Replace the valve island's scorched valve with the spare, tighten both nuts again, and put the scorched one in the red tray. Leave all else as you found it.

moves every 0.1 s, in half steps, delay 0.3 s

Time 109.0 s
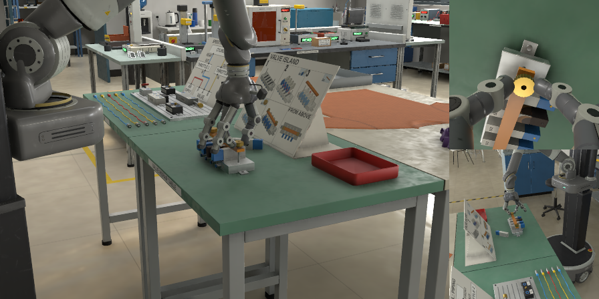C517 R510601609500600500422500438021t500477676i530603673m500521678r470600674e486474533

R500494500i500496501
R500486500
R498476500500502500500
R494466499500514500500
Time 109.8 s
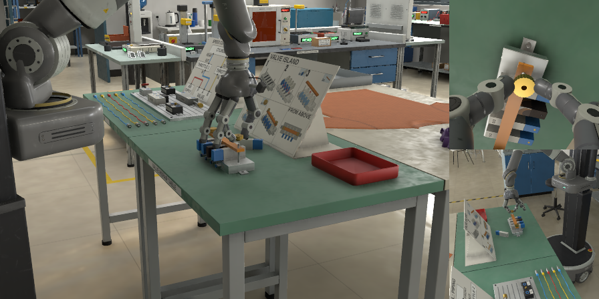C517 R510595609500600500417500444021t500477676i530595676m500521678r470595676e482469532

R471496493500596502500e445452542
R472496495500598500500e442456543
R472496495500598500500e455468527
R473498494500600500500e464476521
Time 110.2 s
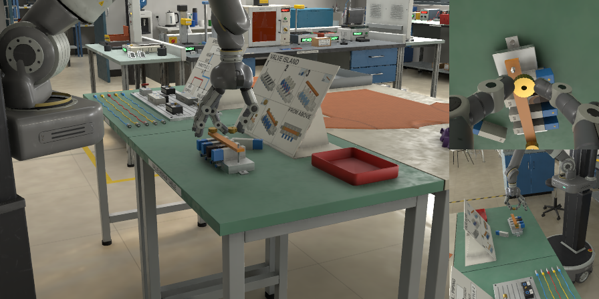C517 R505591608500600500400500501021t500477676i530595676m500521678r470595676e474461536

R473502494500600500500
R469504493500598502500
R471504493500598502500
R473504494500598500500
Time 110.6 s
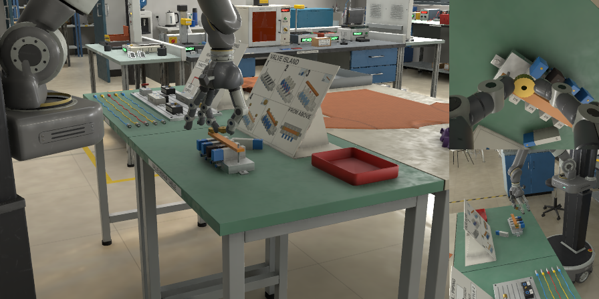C517 R498591606500600500436500577021t500477676i530595676m500521678r470595676e465455542

R471506493500598500500
R470506495500600500500
R471508493500600502500
R473510494500598500500
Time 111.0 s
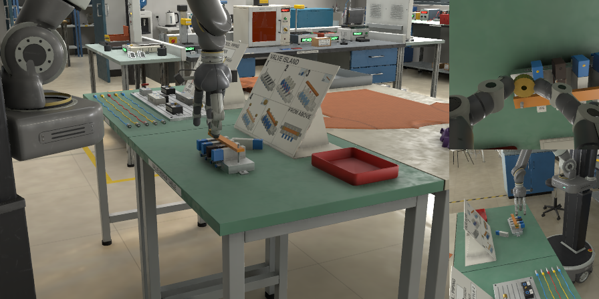C517 R491592605500600500506500600021t500477676i530595676m500521678r470595676e457451547

R471512493500598500500
R468514495500602500500
R469516493500604500500
R471516493500604500500
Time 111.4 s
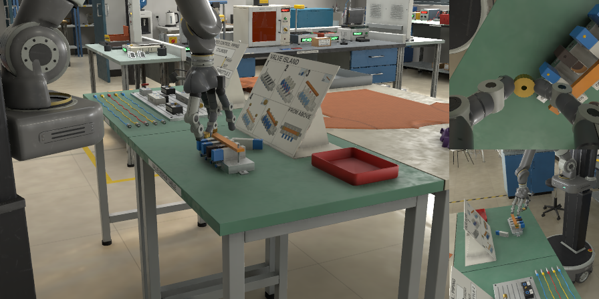C517 R486594604500600500567500574021t500477676i530595676m500521678r470595676e450449552

R470516495500604500500
R470520495500602500500
R473528494500590500500
R479536494500574500500e495512530
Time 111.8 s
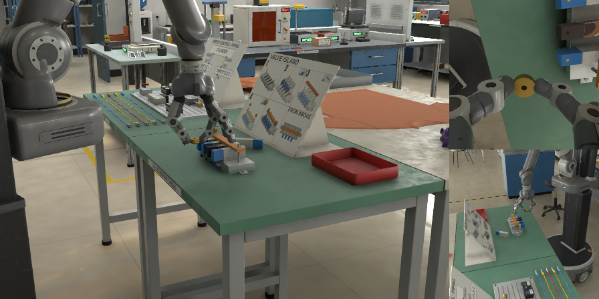C517 R479598602500600500600500503021t500477676i530595676m500521678r470595676e443448558

R487548496500548500500
R492556499500524500500
R496556499500510500500
R500550500500504498500t500507498i500499501m500488496
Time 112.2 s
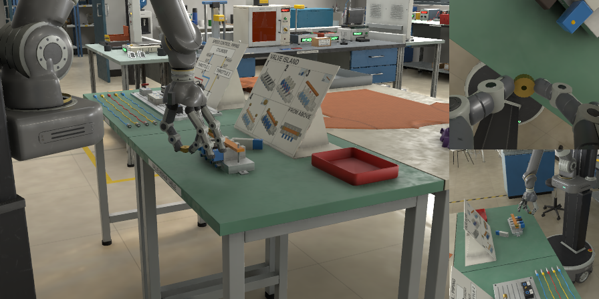C517 R473606601500600500581500441021t500477676i530595676m500521678r470595676e442451565

R500534500t500503499m500495498
R500518500t500499500i500500499m500501500
R500506500t500498500i500500499m500502500
Rt500497500m500503500
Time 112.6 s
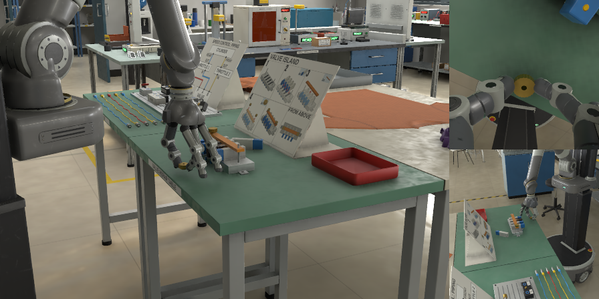C517 R473617601500600499578500437021t500477676i530595676m500521678r470595676e446457572

Rt500496500i500501500m500503500
Rt500491500i500510495m500508500r500512494
Rt500490500i500520489r500520489
Rm500504500r500520488
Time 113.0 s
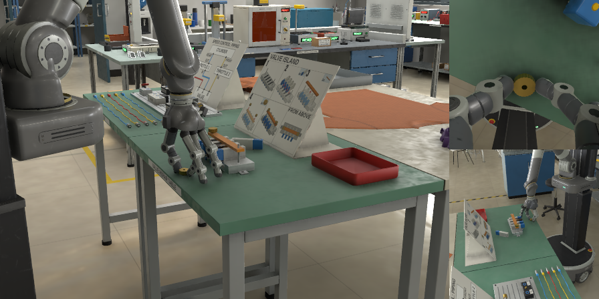C517 R473618601500600500578500437027t500474676i530595675m500524678r470595676e447458573

Rt500498500i500518488r500516489
R500496500500502500500t500501500i500512491r500511491
R500488500500508500500i500508494r500508494
R503476507500520500500i500505496
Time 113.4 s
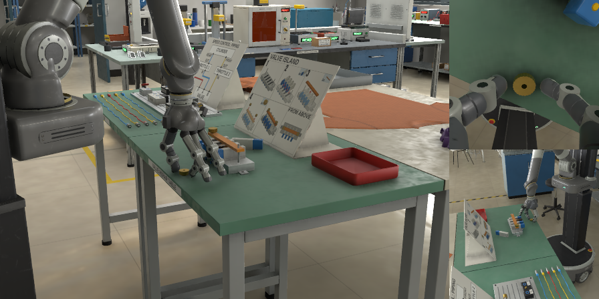C517 R473618601500600500578499437042t500465676i530615664m500530678r470616664e447458573

R507462519500540500500
R512452536500560500500r500501499
R520450554500578500500
R525452569500590500500e464502524
